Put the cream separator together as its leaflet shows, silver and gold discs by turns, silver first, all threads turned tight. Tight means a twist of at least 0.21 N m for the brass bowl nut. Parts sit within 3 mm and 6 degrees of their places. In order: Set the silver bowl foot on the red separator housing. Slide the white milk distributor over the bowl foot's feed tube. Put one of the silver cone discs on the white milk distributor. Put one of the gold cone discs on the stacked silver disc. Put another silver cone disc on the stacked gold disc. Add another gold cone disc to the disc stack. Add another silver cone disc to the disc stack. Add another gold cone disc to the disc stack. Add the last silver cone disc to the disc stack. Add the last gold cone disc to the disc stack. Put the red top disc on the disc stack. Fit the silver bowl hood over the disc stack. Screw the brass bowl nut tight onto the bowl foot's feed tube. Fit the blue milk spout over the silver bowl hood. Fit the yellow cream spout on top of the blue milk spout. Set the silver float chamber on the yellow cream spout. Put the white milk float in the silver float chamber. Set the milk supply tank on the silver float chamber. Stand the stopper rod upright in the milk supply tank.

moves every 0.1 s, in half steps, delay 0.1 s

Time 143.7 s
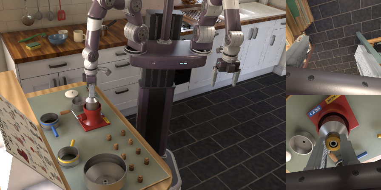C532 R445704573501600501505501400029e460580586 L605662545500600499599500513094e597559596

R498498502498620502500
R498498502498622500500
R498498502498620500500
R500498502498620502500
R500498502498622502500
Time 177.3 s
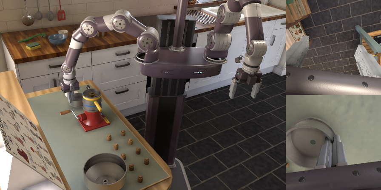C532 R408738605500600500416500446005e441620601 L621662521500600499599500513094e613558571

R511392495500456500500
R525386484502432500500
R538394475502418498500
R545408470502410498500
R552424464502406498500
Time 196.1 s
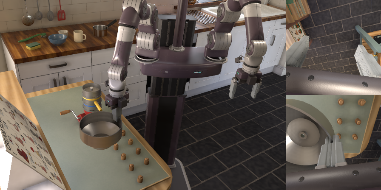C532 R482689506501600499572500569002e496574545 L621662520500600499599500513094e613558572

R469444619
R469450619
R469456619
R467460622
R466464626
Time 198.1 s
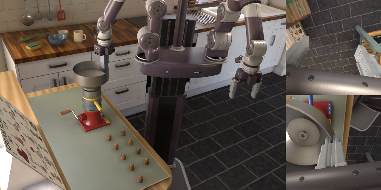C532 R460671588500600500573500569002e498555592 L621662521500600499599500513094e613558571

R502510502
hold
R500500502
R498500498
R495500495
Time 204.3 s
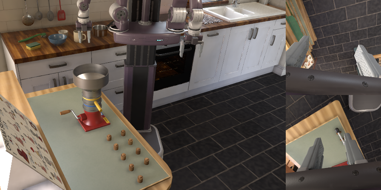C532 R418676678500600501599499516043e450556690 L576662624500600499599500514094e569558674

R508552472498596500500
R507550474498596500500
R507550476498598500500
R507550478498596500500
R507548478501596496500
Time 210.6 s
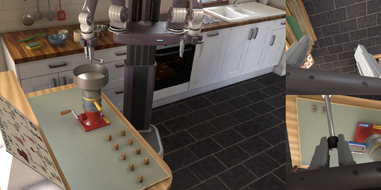C532 R436674625503600503581500441020e453563663 L576662624500600499599500514094e569558675

R536402422466458514500
R537402418462470512500
R539402416457478511500
R539404414453482510500
R535408406447486510500
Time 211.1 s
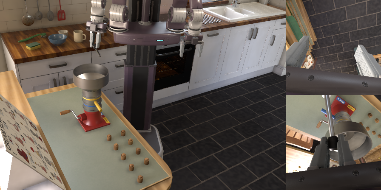C532 R446648604492595471597501476020e464554677 L576662624500600499599500514094e569558675

R518420394435490510500
R500436387426494510500
R489472412442498508500e497542488 Le500498500
R486508446468502505500
R490528461480502502500e495554479 Le500498500
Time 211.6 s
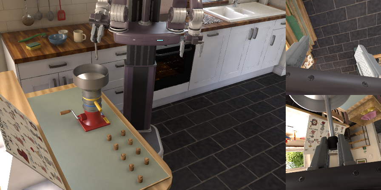C532 R449631578488567426599501484020e466557679 L576662624500600499599500514094e569558674

R492532465484502499500e493544469 Le500496498
R495552477490500500500e492528455
R495576489496500499500e489518441
R495586497
R497584503
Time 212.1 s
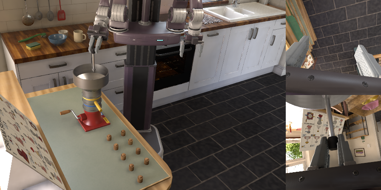C532 R448643569487557419599500484020e465566669 L576662624500600499599500514094e569557673

R497566505
R497542505
R499520504
R499506504
hold
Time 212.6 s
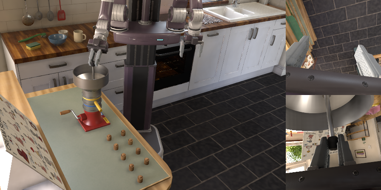C532 R448658569487557419599500484020e463572661 L576662624500600499599500514094e569557673

hold
R493500516
R488502527
R489506523
R494510510
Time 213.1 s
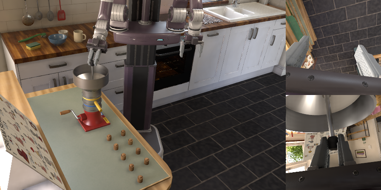C532 R446659572487557419599500484020e462572662 L576662624500600499599500514094e569557673

R498514502
R502514500
R502510502
hold
hold
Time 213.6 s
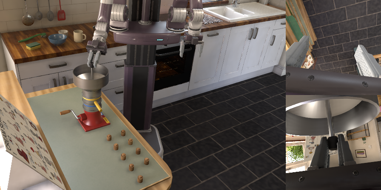C532 R446661572486556419599500483020e462573661 L576662624500600499599500514094e569557673

hold
R499500504
R499496504
hold
R499496506
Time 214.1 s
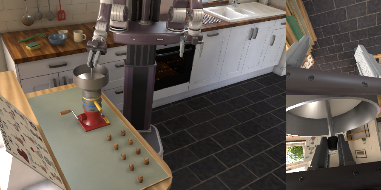C532 R445661572487557419599500483020e462573661 L576662624500600499599500514094e569557673

R501500506
R501506504
hold
hold
hold
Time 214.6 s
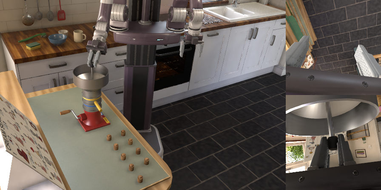C532 R445661573486557419599500483020e462573661 L577662624500600499599500514094e569557673

R500500502
R500496502
R500494498
R497496497
R498502498
R500506502
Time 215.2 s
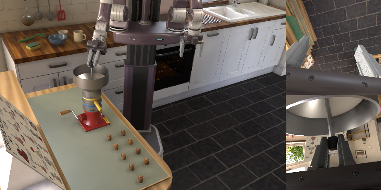C532 R445661572487557419599500483020e462573661 L576662624500600499599500514094e569557673

hold
hold
hold
R500500502
R500496502
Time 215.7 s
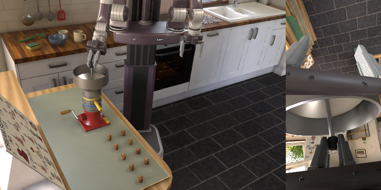C532 R445661572486557419599500483020e462574660 L576662624500600499599500514094e569557673

R502494500
R502496498
R502500498
R500506500
hold
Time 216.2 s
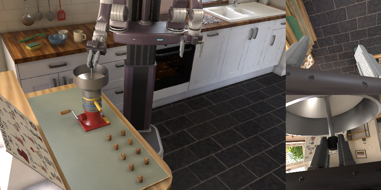C532 R445661571487557419599500483020e462574660 L576662624500600499599500514094e569557673

hold
hold
R500500502
R501496504
R502494510
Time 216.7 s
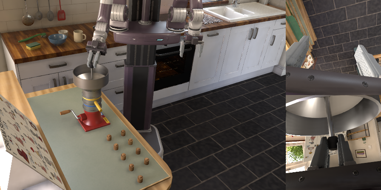C532 R445661571486557419599500483020e462574660 L576662624500600499599500514094e569557673

R505496513
R505502511
R501506506
hold
hold
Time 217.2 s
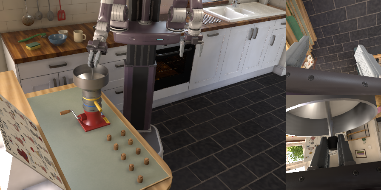C532 R446661573487557419599500483020e462573661 L576662624500600499599500514094e569557673

hold
R500500502
R498496502
R495494503
R493496504
R495502505
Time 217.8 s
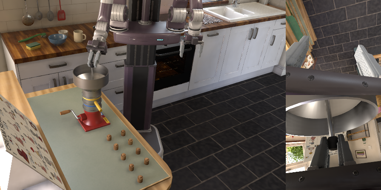C532 R446661572487557419599500483020e462573661 L576662624500600499599500514094e569557673

R499506504
hold
hold
hold
hold
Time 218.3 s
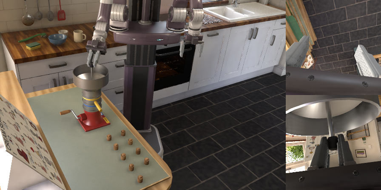C532 R445661573486557419599500483020e462573661 L576662624500600499599500514094e569557673

R500500502
R500496500
R500494492
R501494485
R502502489
R500506498
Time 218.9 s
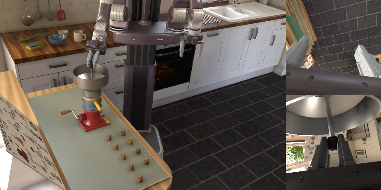C532 R445661571487557419599500483020e462573660 L576662624500600499599500514094e569557673

R500504502
hold
hold
R498504502
hold
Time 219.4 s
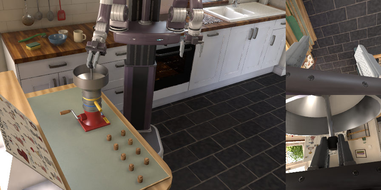C532 R445661570486557419599500483020e462574659 L576662624500600499599500514094e569557673

hold
R499500504
R501496504
R502494510
R505496513
R505502513
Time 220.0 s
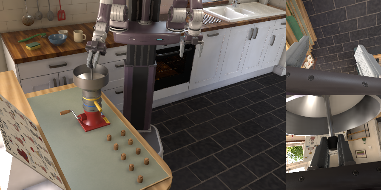C532 R445661570487557419599500483020e462574660 L576662623500600499599500514094e569557673

R504506507
hold
hold
hold
R500500502
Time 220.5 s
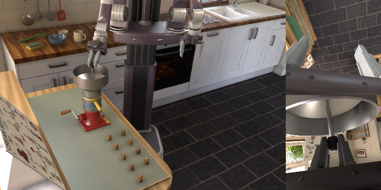C532 R446661572486557419599500483020e462574660 L576662624500600499599500514094e569557673

R500496502
R496494499
R491496498
R494502501
R498506502
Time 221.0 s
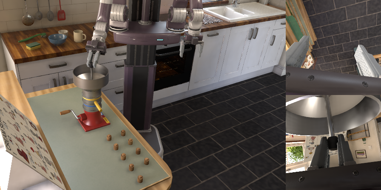C532 R445661571487557419599500483020e462573660 L576662624500600499599500514094e569557673

hold
hold
hold
hold
R500500502
R501496504
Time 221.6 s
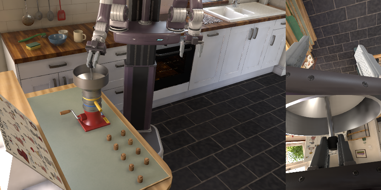C532 R445661571487557419599500483020e461574660 L576662624500600499599500514094e569557673

R505494511
R508496519
R506502517
R502506508
hold
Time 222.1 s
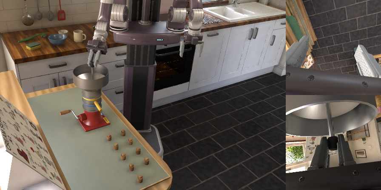C532 R446661574487557419599500483020e462573662 L576662624500600499599500514094e569557673

hold
hold
R500500502
R500496500
R502494489
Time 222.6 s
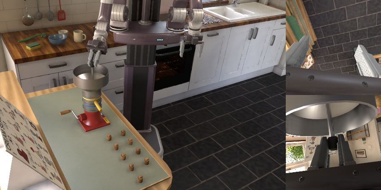C532 R446661574486557419599500483020e462573662 L576662624500600499599500514094e569557673

R502496481
R501502487
R500506498
hold
hold
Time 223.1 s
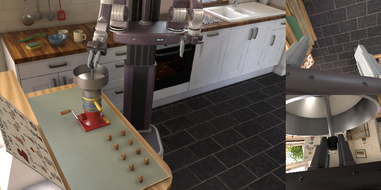C532 R446661570487557419599500483020e462574660 L576662624500600499599500514094e569557673

hold
R500500502
R498496502
R494494510
R491496514
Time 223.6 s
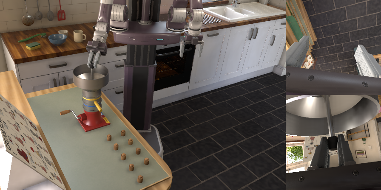C532 R446661570487557419599500483020e462574660 L576662624500600499599500514094e569557673

R495502513
R497506507
hold
hold
hold
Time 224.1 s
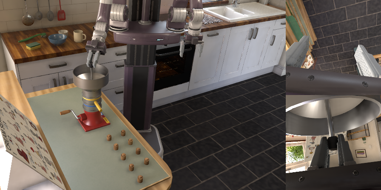C532 R445661572487557419599499483020e461574660 L577662624500600499599500514094e569557673

hold
R500500502
R500496502
R499494496
R498496490
R499502494
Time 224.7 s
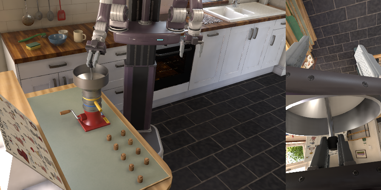C532 R445661572487557419599500483020e461573660 L576662624500600499599500514094e569557673

R500506500
R500504502
hold
hold
R500500502
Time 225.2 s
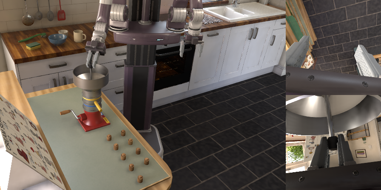C532 R444661570486557419599500483020e461574659 L576662624500600499599500514094e569557673

R501496504
R506494511
R511496520
R508502517
R504506507
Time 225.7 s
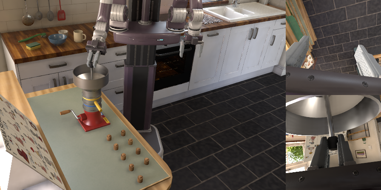C532 R445661572487557419599500483020e462573661 L576662624500600499599500514094e569557673

R500504502
hold
hold
hold
R500500502
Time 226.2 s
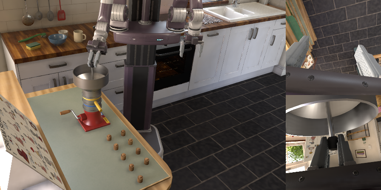C532 R446661573486557419599500483020e462573661 L576662624500600499599500514094e569557673

R500496500
R497494488
R498494480
R499502486
R499506496
R498504502
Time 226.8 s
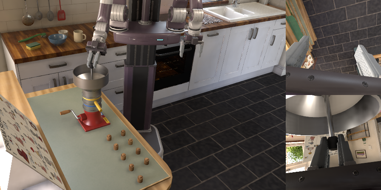C532 R445661569487557419599500483020e462574659 L576662624500600499599500514094e569557673

hold
hold
hold
R501500504
R501496506
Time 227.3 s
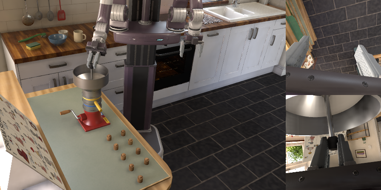C532 R445661569487557419599500483020e462574659 L576662624500600499599500514094e569557673

R503494512
R504494518
R503502516
R502506508
R500506502
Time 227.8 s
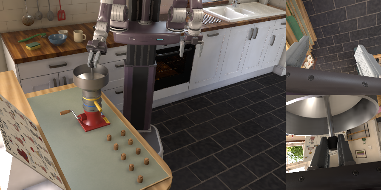C532 R446661572487557419599500483020e462573660 L576662624500600499599500514094e569557673

hold
hold
R500500502
R498496502
R496494509
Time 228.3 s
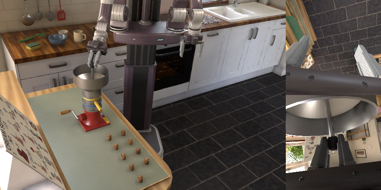C532 R446661572486557419599500483020e462573660 L576662624500600499599500514094e569557673

R494496518
R495500515
R497504507
R500506502
hold
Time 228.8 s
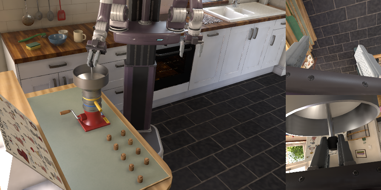C532 R445661574487557419599499483020e462573661 L576662624500600499599500514094e569557673

hold
hold
R500492502
R500482502
R500480500
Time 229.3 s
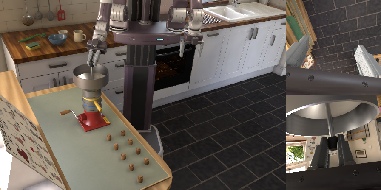C532 R445660574487557419599500483020e462573662 L576662624500600499599500514094e569557673

hold
hold
hold
R497500495
R493502487
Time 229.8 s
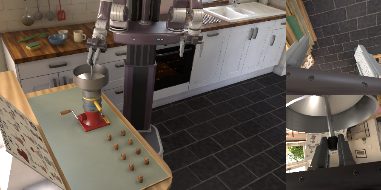C532 R445659574487557419599500483020e462571663 L576662624500600499599500514094e569557673

R494504489
R497506497
R501510504
R501514506
hold
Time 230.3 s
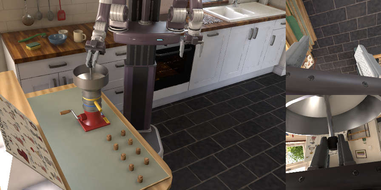C532 R444661571487557419599500483020e461573660 L576662624500600499599500514094e569557673

R500502502
hold
hold
R501508504
R501516504
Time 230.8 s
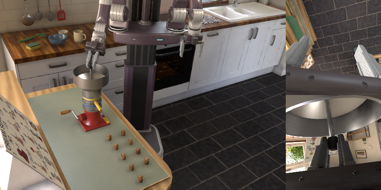C532 R444663571487557419599500483020e461574659 L576662624500600499599500514094e569557673

hold
R500502502
hold
hold
R500500502500500500529
hold
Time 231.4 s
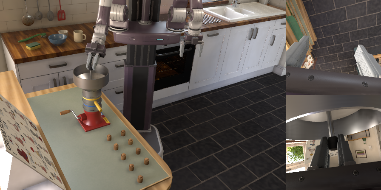C532 R444665571486557419599500483020e461575658 L576662624500600499599500514094e569557673

hold
hold
hold
hold
hold
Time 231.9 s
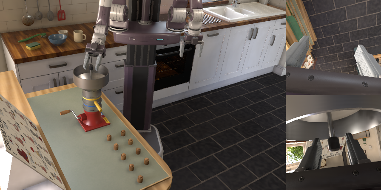C532 R444665571487557419599500483049e461575658 L576662624500600499599500514094e569557673

hold
hold
R501494506
R504478530
R510460557
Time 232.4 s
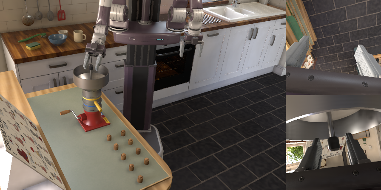C532 R444665572487557419599500483049e461575658 L576662624500600499599500514094e569557673

R514444581e514440564 Le500502500
R516436591e515430568 Le500504500
R513446577e513442561 Le500504500
R508462554e511464549
R504480528e506480525 Le500500498
